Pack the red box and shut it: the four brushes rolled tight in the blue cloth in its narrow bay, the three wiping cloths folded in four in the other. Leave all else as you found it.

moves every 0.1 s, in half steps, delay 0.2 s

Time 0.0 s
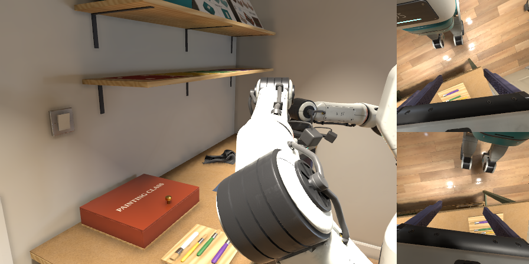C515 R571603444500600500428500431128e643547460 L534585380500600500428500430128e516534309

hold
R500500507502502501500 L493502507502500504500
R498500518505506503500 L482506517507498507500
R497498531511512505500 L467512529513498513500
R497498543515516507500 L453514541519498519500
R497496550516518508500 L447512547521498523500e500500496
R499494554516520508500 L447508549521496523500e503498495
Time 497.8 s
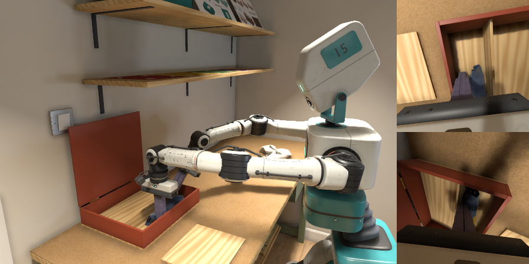C515 R469639516453586480582534453000e566574565 L464648480500600500414500550000e524573435

hold
L500502500
hold
R498500499 L500504500
hold
R500502500 L500504500
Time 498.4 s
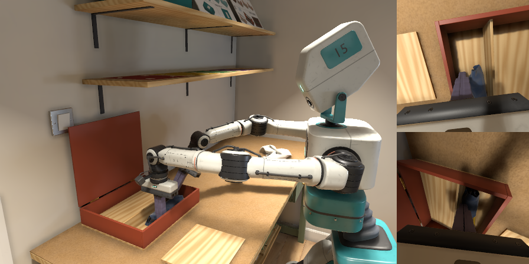C515 R469639516453586480582534453000e566575565 L464648480500600500414500550000e524573435

hold
R500502500 L500502500
R498502499 L500502500
R498502499
R498502499 L500504500
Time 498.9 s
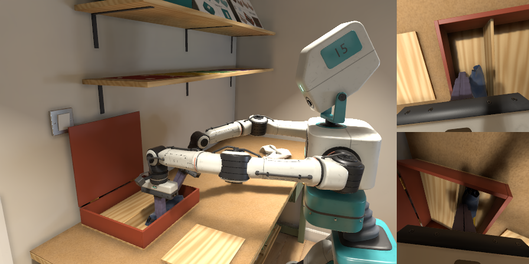C515 R469639516453586480582534453000e566575565 L464648480500600500414500550000e524574435

hold
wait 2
R500502500
R497504501
R497504501
R497504498
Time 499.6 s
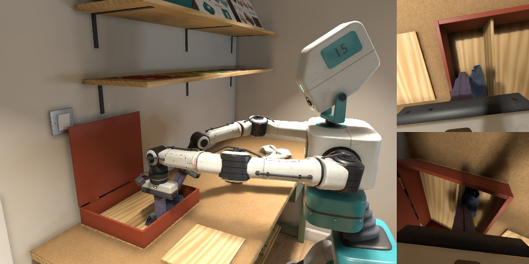C515 R469640515453586480582534453000e566575565 L464649480500600500414500550000e524574435

R497506498
R497506498
hold
hold
hold
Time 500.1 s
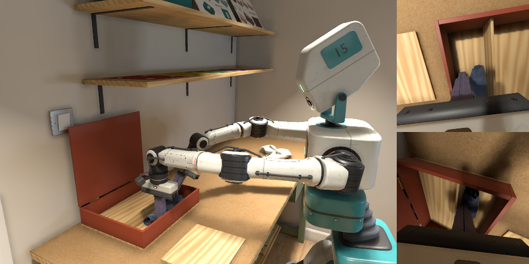C515 R468641515453586480582534453000e566576563 L464649480500600500414500550000e524574435

R499504502
hold
R498504499
hold
hold
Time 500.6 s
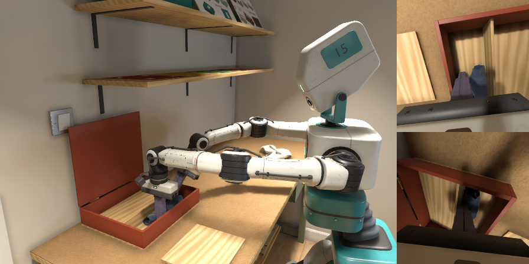C515 R468641515453586480582534453000e566576563 L464649480500600500414500550000e524574435

hold
hold
R498502499
R496502495 L501504503
R494502494 L500504504
R495502492 L501504506
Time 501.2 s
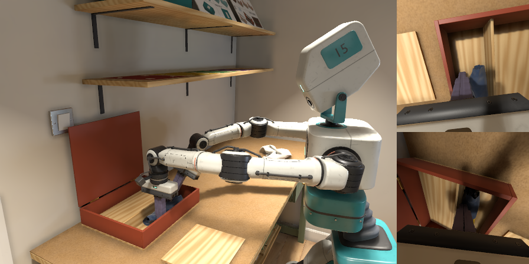C515 R468641515453586481582534453000e566577563 L464649480500600500414500550000e524574435

R495502492 L500504507
R495500492 L502504508
R494500494 L501504510
R494500494 L502504511
R494500494
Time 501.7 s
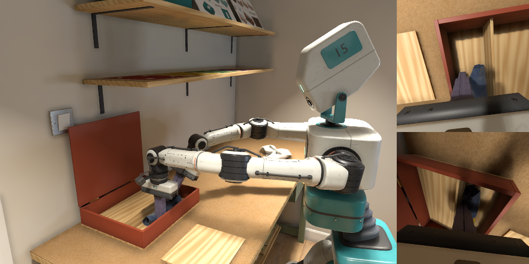C515 R467641513453586480582534453000e565577560 L464648480500600499413500550000e524574436

R494500494 L504504509
R495500492 L502504511
R495500492499500502500 L502504511
R494502494
R494502494 L502504511
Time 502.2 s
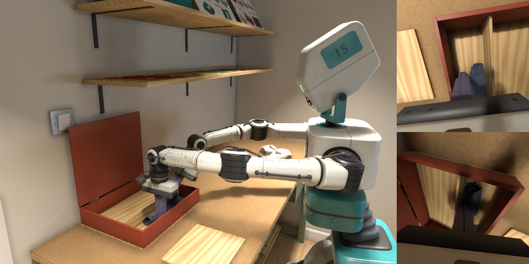C515 R466641511453586480582534453000e565578557 L465648481500600499413500550000e524574436

R494504494
R494504494 L502504508
R495502492 L502504508
R494502491 L501504510
R494502494 L502506511
